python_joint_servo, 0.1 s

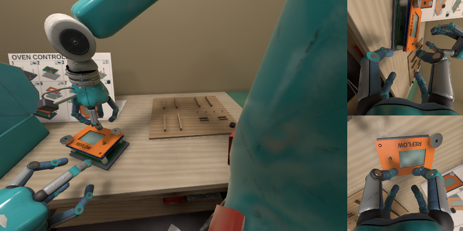R joints 85 46 -101 100 78 -57 109, 473 -170 121, 16 3 -99, 83 -55 12, 44, tips 0 -28 123, 29 0 123, 0 29 123, -29 0 123. L joints 30 28 -68 110 9 -35 -104, 369 -51 93, 44 -76 -48, 78 5 63, 64, tips 0 38 123, 40 0 123, 0 -40 123, -40 0 123. Torso joints 484. Base. Head -55 36. Camera 127 -71 343, 46 -66 -59, -82 -57 0
right.servo_j([1.485, 0.801, -1.765, 1.753, 1.365, -0.988, 1.909])
right.gripper.move(0.044)
right.move_thumb(0.000, -0.028, 0.123)
right.move_index(0.029, 0.000, 0.123)
right.move_middle(0.000, 0.029, 0.123)
right.move_ring(-0.029, 0.000, 0.123)
left.servo_j([0.527, 0.487, -1.191, 1.921, 0.162, -0.613, -1.811])
left.gripper.move(0.064)
left.move_thumb(0.000, 0.038, 0.123)
left.move_index(0.040, 0.000, 0.123)
left.move_middle(0.000, -0.040, 0.123)
left.move_ring(-0.040, 0.000, 0.123)
torso.move(0.484)
base.move(0.000, 0.000, 0.000)
head.move(-0.959, 0.631)

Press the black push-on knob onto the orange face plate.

right.servo_j([1.472, 0.974, -1.825, 1.990, 1.149, -0.948, 2.007])
right.move_index(0.028, 0.000, 0.123)
right.move_middle(0.000, 0.030, 0.123)
right.move_ring(-0.028, 0.000, 0.123)
left.servo_j([0.524, 0.604, -1.182, 2.009, 0.198, -0.588, -1.805])
left.gripper.move(0.066)
left.move_thumb(0.000, 0.039, 0.123)
